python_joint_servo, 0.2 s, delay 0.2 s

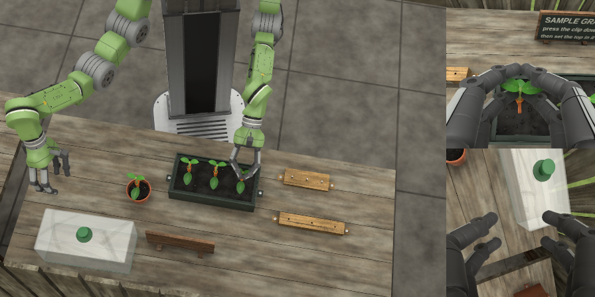R joints 39 29 38 59 142 147 118, 577 -491 253, 37 14 -92, 85 -45 27, 53, tips 18 -35 147, 18 34 147, -18 34 147, -18 -34 147. L joints -15 -38 70 76 20 -67 107, 573 55 158, 74 -23 -64, -28 -96 1, 0, tips 18 6 146, 18 -7 146, -18 -9 147, -18 8 147. Torso joints 780. Base. Camera 1272 -168 1817, -43 9 -90, 12 99 4
right.servo_j([0.682, 0.505, 0.667, 1.022, 2.485, 2.559, 2.055])
right.gripper.move(0.053)
right.move_thumb(0.018, -0.035, 0.147)
right.move_index(0.018, 0.034, 0.147)
right.move_middle(-0.018, 0.034, 0.147)
right.move_ring(-0.018, -0.034, 0.147)
left.servo_j([-0.269, -0.669, 1.230, 1.319, 0.348, -1.174, 1.874])
left.gripper.move(0.000)
left.move_thumb(0.018, 0.006, 0.146)
left.move_index(0.018, -0.007, 0.146)
left.move_middle(-0.018, -0.009, 0.147)
left.move_ring(-0.018, 0.008, 0.147)
torso.move(0.780)
base.move(0.000, 0.000, 0.000)

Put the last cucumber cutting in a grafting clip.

right.move_index(0.018, 0.035, 0.147)
right.move_middle(-0.018, 0.035, 0.147)
right.move_ring(-0.018, -0.035, 0.147)
left.servo_j([-0.270, -0.681, 1.230, 1.330, 0.346, -1.172, 1.874])
left.move_thumb(0.018, 0.004, 0.145)
left.move_index(0.018, -0.002, 0.144)
left.move_middle(-0.018, 0.000, 0.144)
left.move_ring(-0.018, 0.000, 0.145)
